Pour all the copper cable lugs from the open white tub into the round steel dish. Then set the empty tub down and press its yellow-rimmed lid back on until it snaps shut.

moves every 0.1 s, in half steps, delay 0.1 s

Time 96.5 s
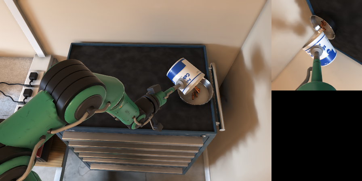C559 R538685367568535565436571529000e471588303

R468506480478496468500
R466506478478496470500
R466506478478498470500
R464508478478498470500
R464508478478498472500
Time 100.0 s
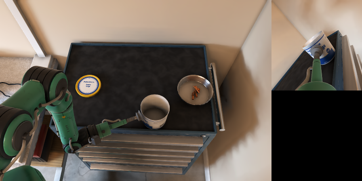C559 R498702342593501538530557424040e437623327

R463510535496490534500
R467512536498490536500
R471510537498490536500
R471508537498490536500
R471508537498492536500
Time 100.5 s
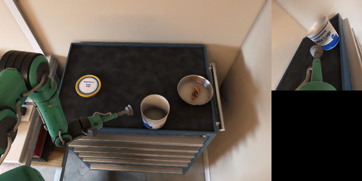C559 R488704351584527546520563425040e432607328

R470508534498492538500
R470506534498492538500
R470504534498492536500
R470504534498492536500
R468504532498492538500
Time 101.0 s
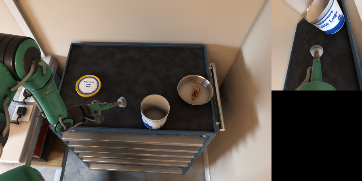C559 R480706361567554551504566425040e434590324

R468502534498492538500
R468502532496492538500
R466500531492494537500
R462500530490494537500
R460500532488494534500
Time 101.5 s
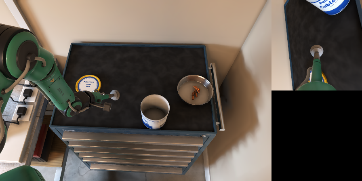C559 R471707370541575553486562423040e439578318

R458502532484496533500
R458498532478500532500
R455498529475500529500
R453498526478500524500
R465500519480504514500
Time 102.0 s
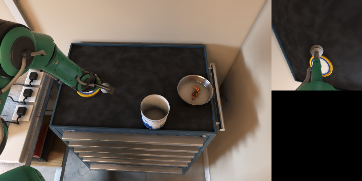C559 R461707379515590540472543414040e439574317

R474498517481506510500
R469498518477510509500
R454498520473512512500
R450502522471512512500
R450504522471512510500
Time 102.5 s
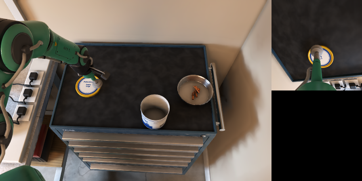C559 R451707384506598520462521410040e436578322

R458504515476512507500
R467504509483510504500
R479502503489506504500
R492500500
R498498498
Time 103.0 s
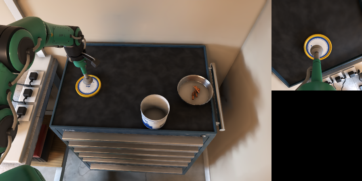C559 R441708389501600500453501412040e431589328

hold
hold
hold
hold
R499496494
R500496492
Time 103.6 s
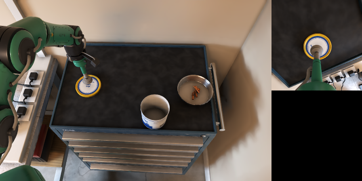C559 R441708389500600500453500412040e431589328

R499496494
hold
hold
R496510499500500500460
R494524501
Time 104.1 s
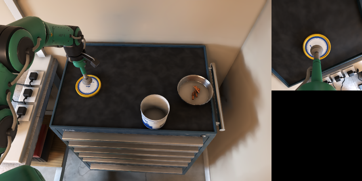C559 R441708388500600500453500412040e431588328

R494540501498500500500
R496546501
R498536500
R500518500
hold
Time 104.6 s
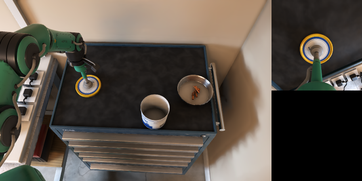C559 R439717389500600499453499412000e431596330

R500504498
hold
hold
R503478503
R511450496
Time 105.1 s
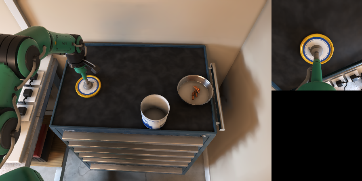C559 R439718388500600500453500412000e431596330

R527426490
R545418475
R563422467
R574436461
R583450457498500502500
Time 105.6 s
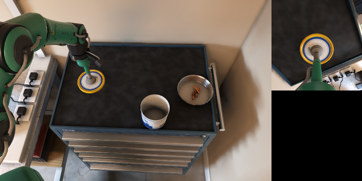C559 R449699383500600500453501412000e435581323

R586458456
R589468452
R591474451
R593482449
R591486453
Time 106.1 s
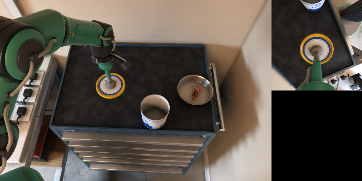C559 R472688369500600500453500412000e447571313

R586492456
R578496462
R560500468
R542502479
R522502493
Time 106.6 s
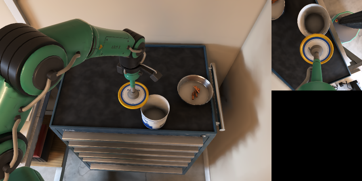C559 R494686357500600500453499412000e457570306

hold
R499500504
hold
R504500501
R520504494499500496500
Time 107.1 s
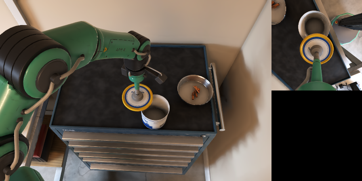C559 R496686355500600499453500412000e458570306

R536508488497500493500
R552516479496502489500
R559522474494502488500
R550520478496500491500
R536514486497500493500
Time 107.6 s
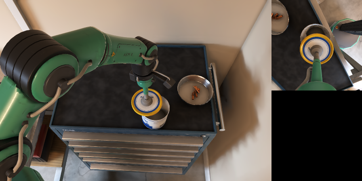C559 R507689351507600497452500412000e462573305

R525508491
R518504494500500500500
R513504497503500505500
R506506499504500509500
R503506503504500511500
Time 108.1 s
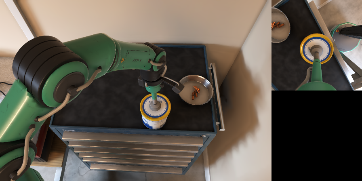C559 R513691347508600497453501412000e465575304

R503506503504500509500
R502506502505500507500
R500508502503500505500
hold
R500506502
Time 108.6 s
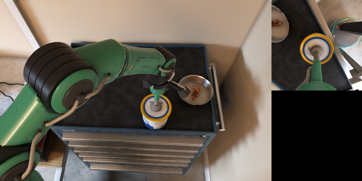C559 R514692347501600501453501412000e468577302

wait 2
R500508502
R500514502
R500518502
R500522502
R500526502
R498532502
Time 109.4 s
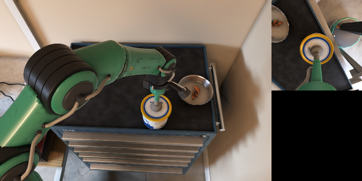C559 R514692347501600501453501412000e469578303

R498536502
R498540500
R496542499
R496546499
R496550499
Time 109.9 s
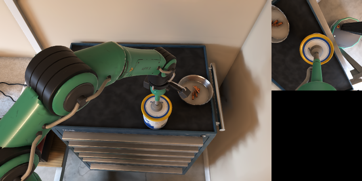C559 R514693348501600501453501412000e469579303

R503502505500500500500
hold
hold
hold
hold
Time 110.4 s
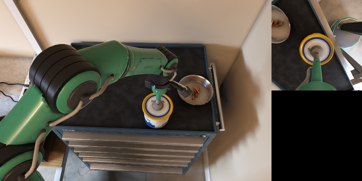C559 R516693349501600501453501412000e469579303

R498500502
R501500504500500500530
hold
R501500504
hold
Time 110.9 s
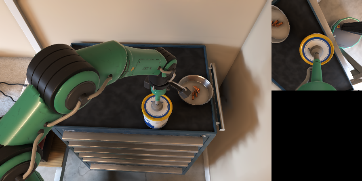C559 R515693348501600501453502412040e469578303

hold
R496490499
R497476497
R496460499506500493500
R496448499516500483500
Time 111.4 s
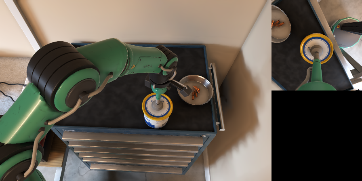C559 R515691349501600501453501412040e468577302

R495444497521500478500
R493446494521500478500
R493452494521500480500
R493456494521500480500
R491460494519500480500
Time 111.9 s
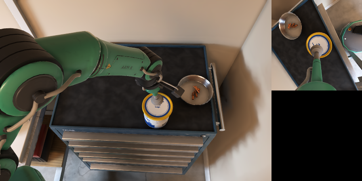C559 R514678348519596519455525414040e458560293

R491466494517500481500
R491474494513500487500
R493482494510500490500
R497490497
hold
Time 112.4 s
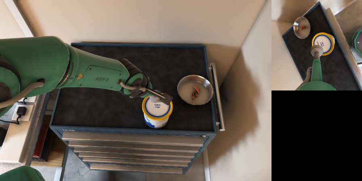C559 R512669346533589532460544419040e451552285

R498500502500500500500
hold
hold
hold
hold
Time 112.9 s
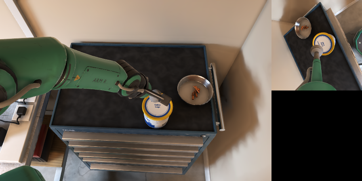C559 R512669346533588533461545420040e450551285

hold
hold
hold
hold
hold
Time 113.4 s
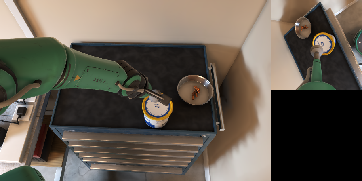C559 R512669346533588533461545420040e450551285

done
